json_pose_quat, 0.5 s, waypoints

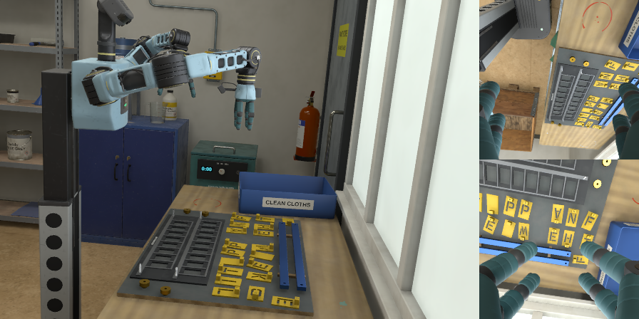R 529 -208 388, 0 -1 -100, 0 100 -1, 41, tips 19 -29 131, 19 29 131, -19 29 131, -19 -29 131. L 301 140 444, -1 -34 -94, 100 0 -1, 112, tips 19 66 131, 19 -66 131, -19 -66 131, -19 66 131. Base. Camera 330 -1806 652, 12 97 -23, 99 -10 7
{"right": {"position": [0.529, -0.208, 0.388], "rotation": [0.001, 0.000, 1.000, -0.006], "gripper": 0.041, "thumb": [0.019, -0.029, 0.131], "index": [0.019, 0.029, 0.131], "middle": [-0.019, 0.029, 0.131], "ring": [-0.019, -0.029, 0.131]}, "left": {"position": [0.301, 0.140, 0.444], "rotation": [0.121, 0.697, 0.695, -0.125], "gripper": 0.112, "thumb": [0.019, 0.066, 0.131], "index": [0.019, -0.066, 0.131], "middle": [-0.019, -0.066, 0.131], "ring": [-0.019, 0.066, 0.131]}, "base": [0.000, 0.000, 0.000]}

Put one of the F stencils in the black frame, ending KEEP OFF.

{"right": {"position": [0.557, -0.114, 0.244], "rotation": [0.012, 0.059, 0.998, -0.009]}, "left": {"position": [0.302, 0.140, 0.444], "rotation": [0.120, 0.697, 0.695, -0.126]}}
